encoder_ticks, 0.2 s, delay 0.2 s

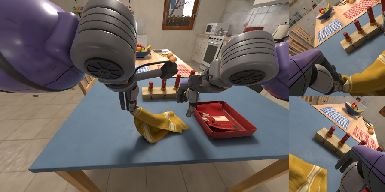R joints 150 60 -95 130 -109 78 -111, 509 -165 93, 1 0 -100, 100 7 1, 60, tips 15 9 125, 21 84 126, 4 84 126, -12 85 122. L joints 146 29 -83 126 72 -100 97, 480 24 124, 1 0 -100, -100 -6 -1, 0, tips 14 -41 125, 23 -49 125, 4 -45 125, -13 -47 122. Torso joints 201. Base. Camera 235 -4 336, 82 -4 -57, -5 -100 0
3752,2733,962,3533,804,2932,785,60,15,9,125,21,84,126,4,84,126,-12,85,122,3704,2380,1105,3476,2871,910,3147,0,14,-41,125,23,-49,125,4,-45,125,-13,-47,122,201,0,0,2048

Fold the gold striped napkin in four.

3774,2792,979,3536,838,2950,740,60,15,9,125,21,84,126,4,84,125,-12,85,122,3767,2361,1150,3386,2941,907,3054,0,17,-61,118,20,-36,120,5,-41,123,-13,-48,122,200,0,0,2048
